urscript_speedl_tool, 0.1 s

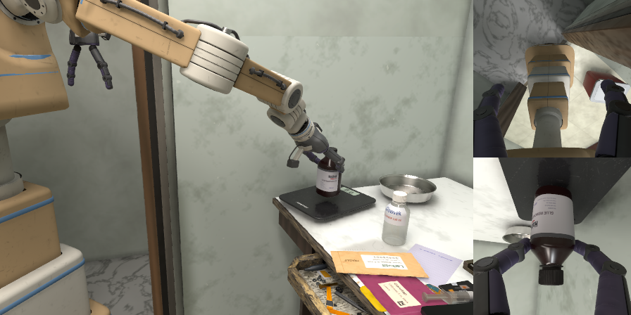R 242 312 916, 56 70 44, -61 -1 79, 51, tips 0 -35 146, 0 33 146. L -399 110 1015, 0 100 0, 87 0 -48, 126, tips 0 75 146, 0 -74 147. Camera 430, 0 30 95, 100 0 0

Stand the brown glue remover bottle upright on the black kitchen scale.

speedl(in_tool([0.027, 0.009, 0.042, 0.00, 0.00, 0.00]), a=5) # right
rq_move(180) # right
set_thumb([0.000, 0.000, 0.000]) # right
set_index([0.000, 0.000, 0.000]) # right
speedl(in_tool([0.000, 0.000, 0.000, 0.00, 0.00, 0.00]), a=5) # left
rq_move(0) # left
set_thumb([0.000, 0.000, 0.000]) # left
set_index([0.000, 0.000, 0.000]) # left
